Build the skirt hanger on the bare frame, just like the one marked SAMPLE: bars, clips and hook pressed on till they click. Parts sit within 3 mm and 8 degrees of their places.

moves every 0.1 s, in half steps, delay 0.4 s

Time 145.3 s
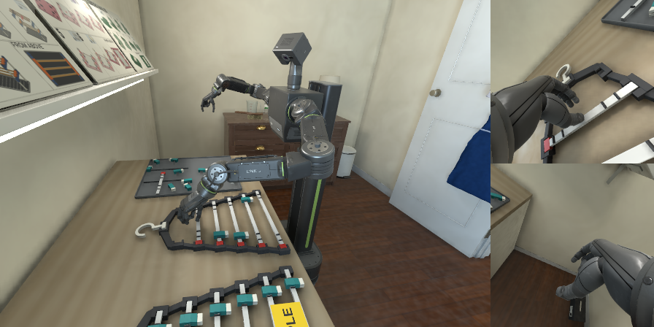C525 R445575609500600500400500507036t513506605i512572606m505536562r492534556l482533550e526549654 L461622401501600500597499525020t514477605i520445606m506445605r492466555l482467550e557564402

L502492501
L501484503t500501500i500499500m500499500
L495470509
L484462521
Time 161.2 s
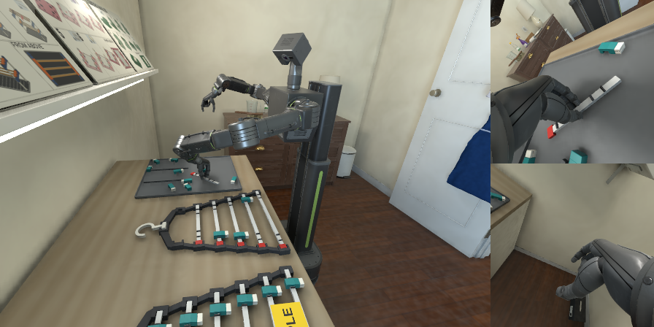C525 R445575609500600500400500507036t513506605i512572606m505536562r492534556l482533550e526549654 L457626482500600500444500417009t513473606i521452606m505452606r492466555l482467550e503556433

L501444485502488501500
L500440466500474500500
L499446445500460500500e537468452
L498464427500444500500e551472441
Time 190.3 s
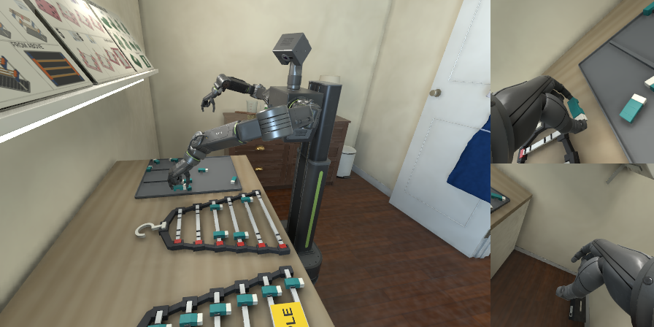C525 R445575609500600500400500507036t513506605i512572606m505536562r492534556l482533550e526549654 L442614436499600500595501532028t513489605i512435605m505463553r492465548l482466544e525541412

L517526450498504499500
L510526476
L505518491499502502500
hold
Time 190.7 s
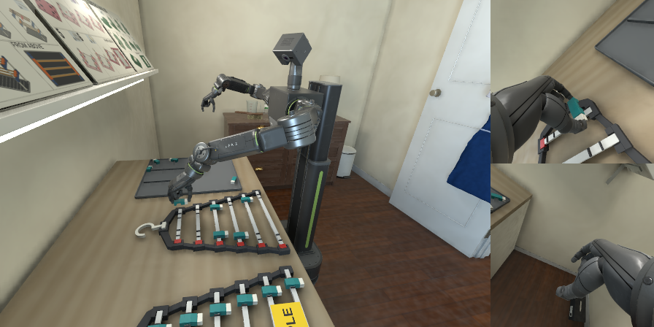C525 R445574609500600500400500507036t513506605i512572606m505536562r492534556l482533550e526549654 L449614414499600500597500524028t513489605i512435605m505463553r492465548l482466544e540543404

hold
L502500501
hold
hold
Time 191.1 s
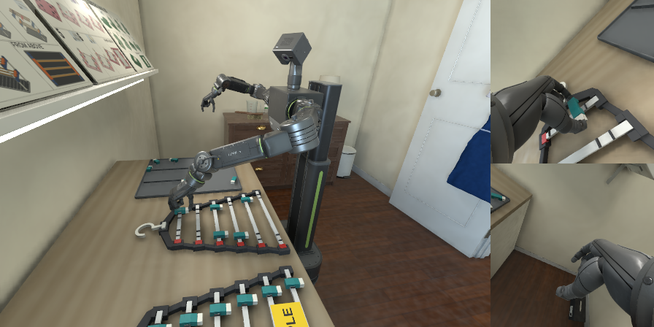C525 R445575609500600500400500507036t513506605i512572606m505536562r492534556l482533550e526549654 L450619409499600500597501522028t513489605i512435605m505463553r492465548l482466544e542546403

hold
Lt500484497i502516497m500499499r500499499l500499499
hold
L502498501
L501498503
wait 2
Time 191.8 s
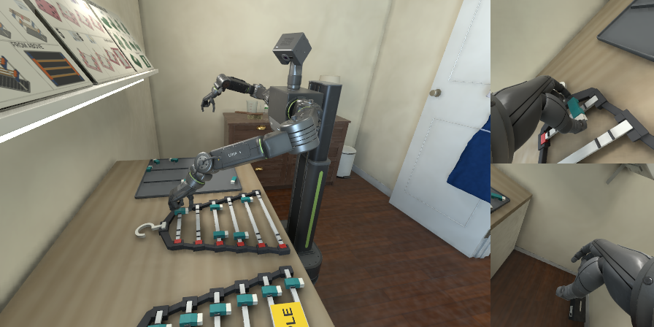C525 R445574609500600500400500507036t513506605i512572606m505536562r492534556l482533550e526549654 L450619409499600500598501522028t513489605i512435605m505463553r492465548l482466543e542546403

hold
L500506500501500498500
L500514500499500497500
L501518498
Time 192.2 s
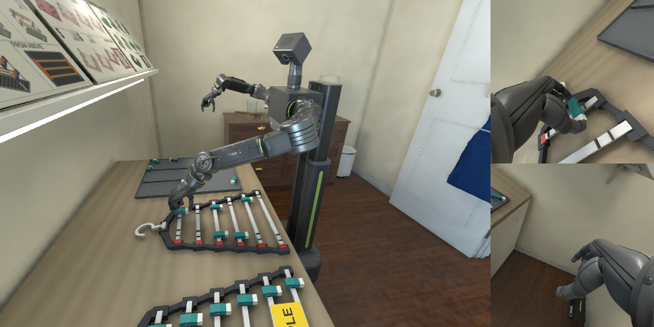C525 R445574609500600500400500507036t513506605i512572606m505536562r492534556l482533550e526549654 L450619410499600500597501522028t512489604i512435605m505462552r492464547l482465543e542546403

L503516499
L503514499
L502510501t500488499i501512498
L502506501t500496500i500504500
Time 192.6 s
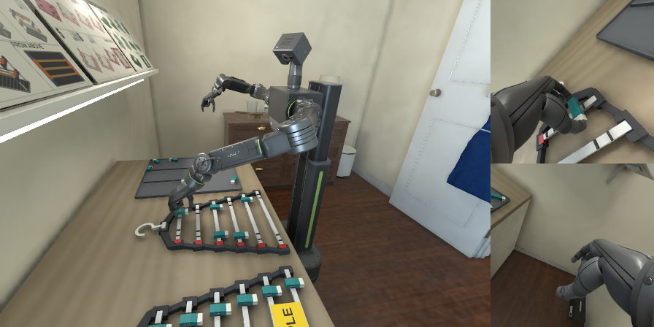C525 R445574609500600500400500507036t513506605i512572606m505536562r492534556l482533550e526549654 L450620410500600500598500522028t512489604i512435605m505462552r492464547l482465543e541546404

Lt500501500i500499500
Lt500501500
Lt500502500i500498500
Lt500502500i500498500
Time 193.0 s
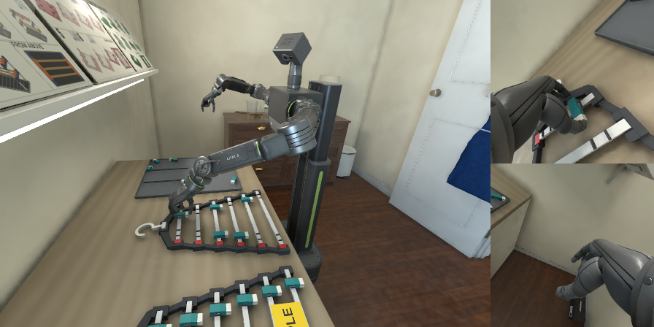C525 R445574609500600500400500507036t513506605i512572606m505536562r492534556l482533550e526549654 L450623410500600500598500522028t512489604i512435605m505462552r492464547l482465543e540547404

Lt500504500i500495500m500500502r500501501l500500501
Lt500503500m500501505r500502503l501502502
Lt500501500r500501505l500502504
Lm500500505r500501504l500501503
Lm500500505l500500502
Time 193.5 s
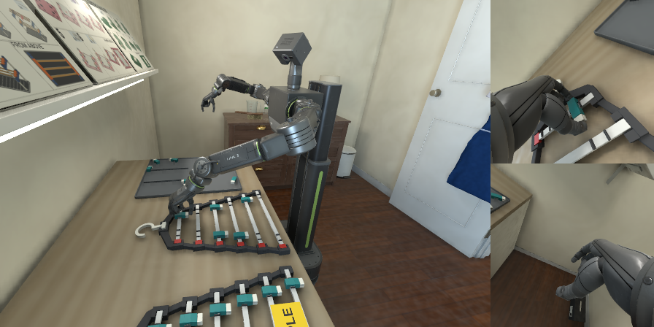C525 R445574609500600500400500507036t513506605i512572606m505536562r492534556l482533550e526549654 L450623410500600500598500522032t512492604i512432605m505462552r492464547l482465543e540547404

Lm500500505r500500502l500500501
Lr500500502l500500501
Ll500500501
Lr500500502l500500501
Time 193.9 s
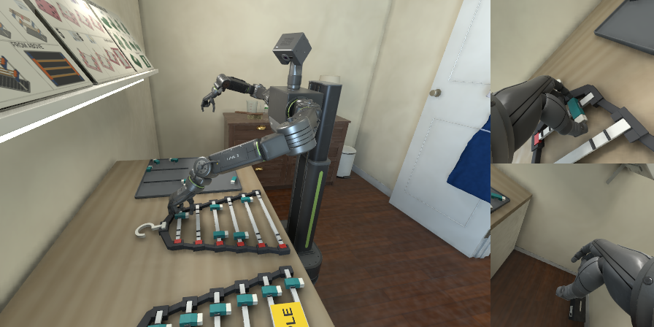C525 R445574609500600500400500507036t513506605i512572606m505536562r492534556l482533550e526549654 L450623410500600500598500522036t512494604i512428605m505463557r492466551l482467546e540547404

Lr500500502l501500503
hold
L502492501
L502482501501500503500
L500478500499500506500
L498478499498500508500
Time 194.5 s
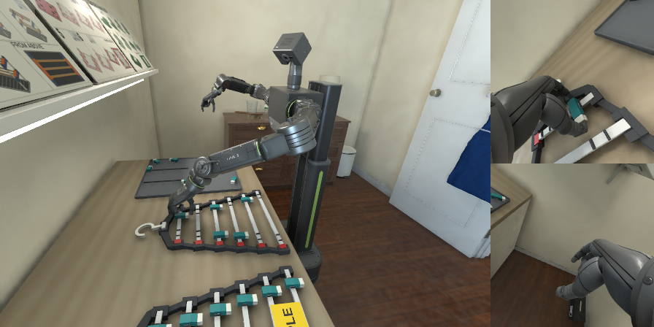C525 R445574609500600500400500507036t513506605i512572606m505536562r492534556l482533550e526549654 L450623410500600500598500522036t512494604i512428605m505463562r492466555l482467548e540547404

L488482496497500510500
L476486494498500512500
L464492492497500514500
L460496490497500514500
